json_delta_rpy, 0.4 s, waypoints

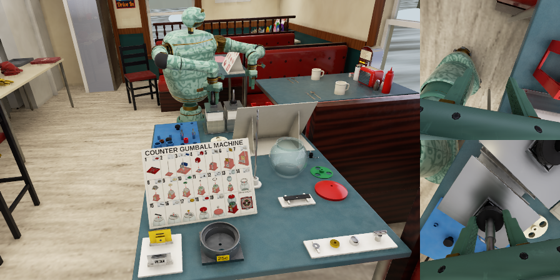R 473 -115 175, 0 0 -100, 92 38 0, 40. L 413 265 179, 0 0 -100, 87 -49 0, 56. Base. Camera 1827 -1096 778, -73 51 -46, 59 81 -4

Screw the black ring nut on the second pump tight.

{"right": {"position": {"x": 0.2, "y": 0.0, "z": 0.8}, "rotation": {"roll": 0.0, "pitch": 0.0, "yaw": -56.1}, "grip": 0.27}, "left": {"position": {"x": -0.2, "y": -0.4, "z": 0.1}, "rotation": {"roll": 0.1, "pitch": -0.1, "yaw": -0.4}}}
